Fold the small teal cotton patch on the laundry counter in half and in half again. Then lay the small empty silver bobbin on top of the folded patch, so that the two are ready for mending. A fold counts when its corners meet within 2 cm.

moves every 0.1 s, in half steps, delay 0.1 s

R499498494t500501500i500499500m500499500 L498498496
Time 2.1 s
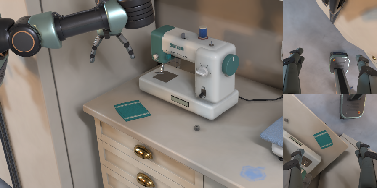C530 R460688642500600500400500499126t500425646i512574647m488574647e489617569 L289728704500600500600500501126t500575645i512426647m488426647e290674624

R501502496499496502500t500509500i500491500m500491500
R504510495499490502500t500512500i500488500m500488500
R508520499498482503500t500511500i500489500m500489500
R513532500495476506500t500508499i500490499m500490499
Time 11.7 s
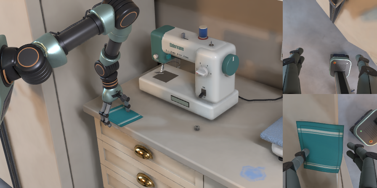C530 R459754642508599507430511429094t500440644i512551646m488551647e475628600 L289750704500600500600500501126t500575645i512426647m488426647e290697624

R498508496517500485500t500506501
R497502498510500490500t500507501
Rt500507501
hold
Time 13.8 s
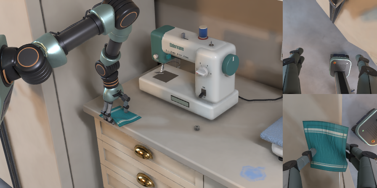C530 R460753643508599508430512429063t500458645i512537646m488537647e475628600 L289750704500600500600500501126t500575645i512426647m488426647e290697624

R485502483511500489500t500510499i500492499m500493499
R489500489506500495500t500509499i500493499m500493499
Rt500508499i500493499m500493499
R498498496499500502500t500505500i500495500m500495500
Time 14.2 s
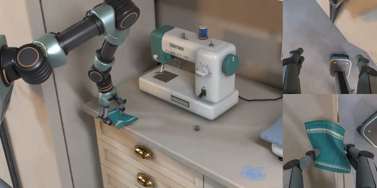C530 R458754641515598515431521430044t500468644i512528645m488529646e475629600 L289750704500600500600500501126t500575645i512426647m488426647e290697624

R500496497491500508500
R501492498485500516500t500501501i500499501
R504492501481500518500
R506492502481500518500
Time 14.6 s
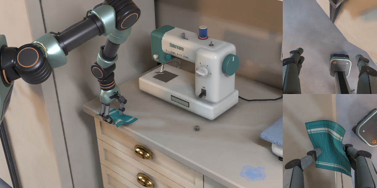C530 R458753641508599508430511429038t500470645i512525646m488525646e476628599 L289750704500600500600500501126t500575645i512426647m488426647e290697624

R508492506483500519500
R508494509485500516500t500499501
R504496505491500508500m500500501
Rt500498501
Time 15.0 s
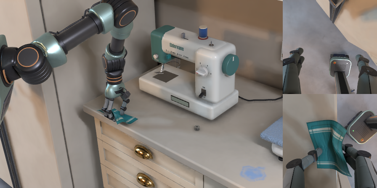C530 R459752642496600496430495429036t500472645i512525646m488525646e474627601 L289750704500600500600500501126t500575645i512426647m488426647e290697624

R500498497i500499500
Rm500499500
hold
hold
R506498502490500510500t500501500i500499500m500498500
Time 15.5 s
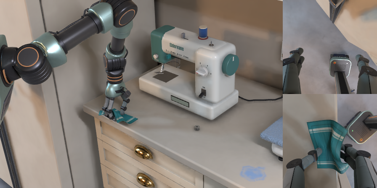C530 R459751642496600495430494429035t500472645i512524646m488525647e473627602 L289750704500600500600500501126t500575645i512426647m488426647e290697624

R512496507483500519500t500504499i500496499m500496499
R513498510484500518500t500507499i500493499m500493499
R511498511489500511500t500506499i500493499m500493498
R510498510494500508500t500504499i500494499
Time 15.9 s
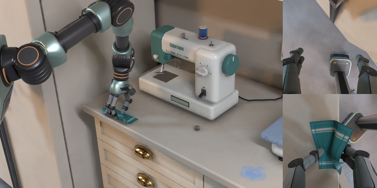C530 R461751644486598485431480430024t500479643i512520645m488520646e471628606 L289750704500600500600500501126t500575645i512426647m488426647e290697624

R507500508t500503499i500495499m500495499
R505500506499500502500t500503500i500496500m500496500
R503500502t500501503i500499502m500499502
Rt500503503i500499502m500499502
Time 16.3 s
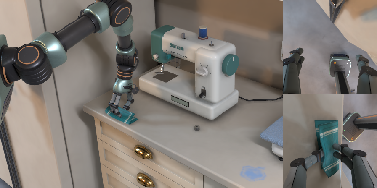C530 R463752646483597483432476431013t500484642i512514645m488515645e468629609 L289750704500600500600500501126t500575645i512426647m488426647e290697624

Rt500499503i500498501m500498501
Rt500501502m500497500
R500498497t500499500i500498499
Rt500503499i500495499m500496499
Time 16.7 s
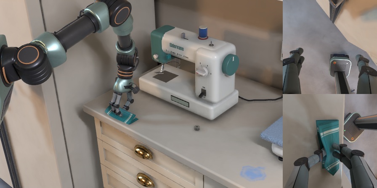C530 R463751647483597483432476431008t500487644i512513646m488513646e468629610 L289750704500600500600500501126t500575645i512426647m488426647e290697624

Rt500506498i500493498m500494498
Rt500506498
Rm500496499
Rt500501500
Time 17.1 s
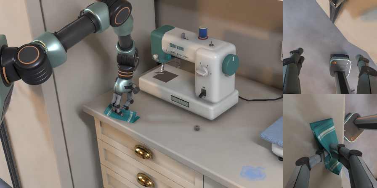C530 R463751647483597483432476431000t500492643i512507645m488508645e468630610 L289750704500600500600500501126t500575645i512426647m488426647e290697624

R497496498t500499501i500500501m500500501
Ri500501501m500501501
R497498498t500498501
hold
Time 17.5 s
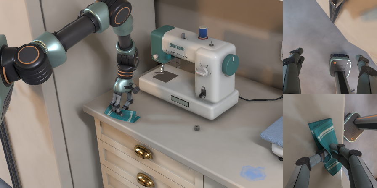C530 R463751647483597483432476431000t500491644i512508646m488508646e468630610 L289750704500600500600500501126t500575645i512426647m488426647e290697624

Rt500496502i500505501m500504501
R501500498t500495502
Rt500495502
Rt500494502
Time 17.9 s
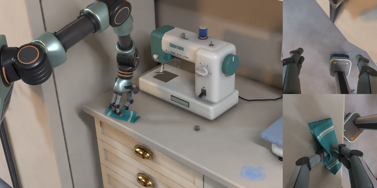C530 R463751647483597483432476431004t500490644i512511646m488511646e468630610 L289750704500600500600500501126t500575645i512426647m488426647e290697624

R498498499
Rt500493503
hold
Rt500494503
hold
Rt500494502
R502502497
R504504498t500493502
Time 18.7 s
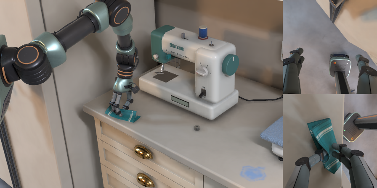C530 R463751647483597483432476431007t500488645i512512647m488512646e468629610 L289750704500600500600500501126t500575645i512426647m488426647e290697624

R504504498
hold
Rt500492503
hold
Rt500490503i500501500m500502500
R502502497506500492500t500480502i500510500m500510500
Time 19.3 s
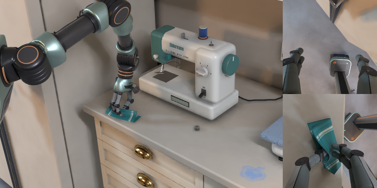C530 R464751647483597483432476431007t500488645i512512647m488512646e468630610 L289750704500600500600500501126t500575645i512426647m488426647e290697624

R502500497515500484500t500468501i500518500m500518500
R503498500521500479500t500462499i500520500m500520500
R504498501523500477500t500467498m500515500
R505498504520500480500t500479497
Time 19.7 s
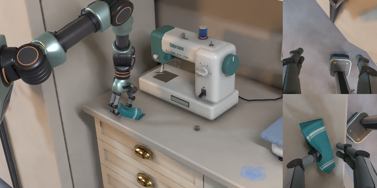C530 R464751647493599492430490429045t500464646i512527647m488527647e471627605 L289750704500600500600500501126t500575645i512426647m488426647e290697624

R505496506519500482500t500505500
R507494508517500485500t500515502
R507494508514500488500t500516502
R506496505t500510501
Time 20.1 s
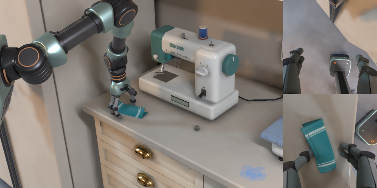C530 R466751650507600506430509429063t500454645i512534647m488534647e474627601 L289750704500600500600500501126t500575645i512426647m488426647e290697624

R505498504500500500500
R505498504
R505498504498500503500
R506494502492500507500
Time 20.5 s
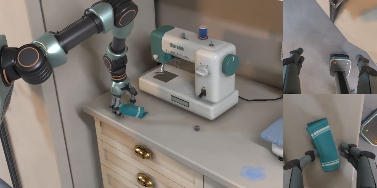C530 R468751651509599509430512429053t500464646i512534647m488535647e473627601 L289750704500600500600500501126t500575645i512426647m488426647e290697624

R508486503485500513500
R508482506481500518500
R511482509482500517500
R510482513487500513500
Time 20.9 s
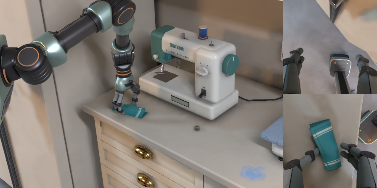C530 R470749652500600499430499429053t500464646i512534647m488535647e471627604 L289750704500600500600500501126t500575645i512426647m488426647e290697624

R511482516
R510486510
R506490505
hold
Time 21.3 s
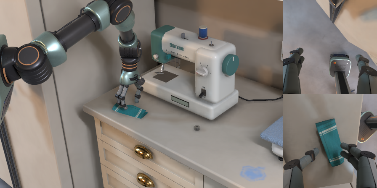C530 R472746656494600493430491429053t500464646i512534647m488535647e469627607 L289750704500600500600500501126t500575645i512426647m488426647e290697624

hold
hold
hold
R498496496508500493500t500498500i500503500m500503500
R496494495513504487500
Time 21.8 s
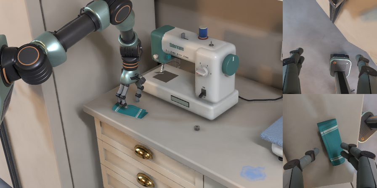C530 R473746656495600494430492429053t500464646i512534647m488535647e469627608 L289750704500600500600500501126t500575645i512426647m488426647e290697624

R490494493509530492500m500502500
R488494493502556497500
R488496493501566498500
R486498495500570500500
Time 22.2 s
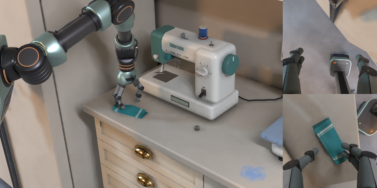C530 R472745655500600500413500451057t500462646i512537647m488537647e471625604 L289750704500600500600500501126t500575645i512426647m488426647e290697624

R486498495500570500500
R488496493500572500500
R486496492500572500500
R486498492500570500500
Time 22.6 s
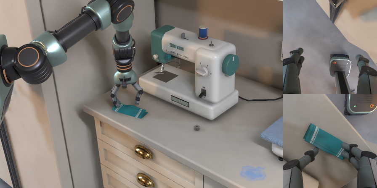C530 R469745655499600500400499502057t500462646i512537647m488537647e471625604 L289750704500600500600500501126t500575645i512426647m488426647e290697624

R488498493498570499500
R488496493498564499500
R490496493500540500500
hold
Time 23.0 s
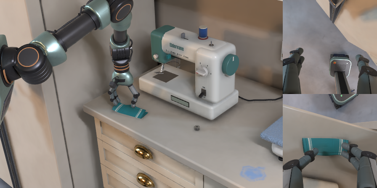C530 R467745654500600499412500548057t500462646i512537647m488537647e470624605 L289750704500600500600500501126t500575645i512426647m488426647e290697624

hold
R500498497500500500500
hold
hold
